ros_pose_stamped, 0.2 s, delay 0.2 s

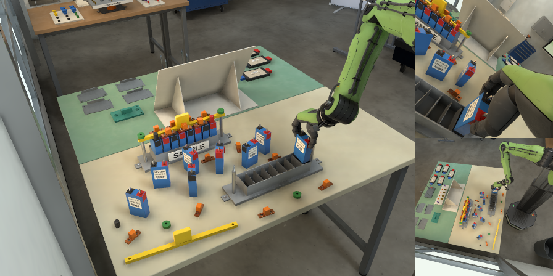R 188 -481 142, -3 -13 -99, 30 -95 12, 50, tips 15 12 124, 24 77 125, 7 77 125, -10 43 56. Base. Camera 605 429 879, -9 -79 -60, -99 14 -4
pose: {position: {x: 0.1882, y: -0.4809, z: 0.1418}, orientation: {x: 0.986, y: 0.150, z: -0.025, w: 0.064}}
gripper: {position: 0.0499}
thumb: {thumb_x: 0.0154, thumb_y: 0.0119, thumb_z: 0.1245}
index: {index_x: 0.0239, index_y: 0.0768, index_z: 0.1254}
middle: {middle_x: 0.0069, middle_y: 0.0768, middle_z: 0.1251}
ring: {ring_x: -0.0101, ring_y: 0.0433, ring_z: 0.0560}
base: {forward: 0.0000, left: 0.0000, turn_left: 0.000}

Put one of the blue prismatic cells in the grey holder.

pose: {position: {x: 0.1879, y: -0.4811, z: 0.1369}, orientation: {x: 0.987, y: 0.150, z: -0.020, w: 0.053}}
gripper: {position: 0.0351}
thumb: {thumb_x: 0.0176, thumb_y: 0.0452, thumb_z: 0.1173}
index: {index_x: 0.0223, index_y: 0.0610, index_z: 0.1224}
middle: {middle_x: 0.0062, middle_y: 0.0602, middle_z: 0.1194}
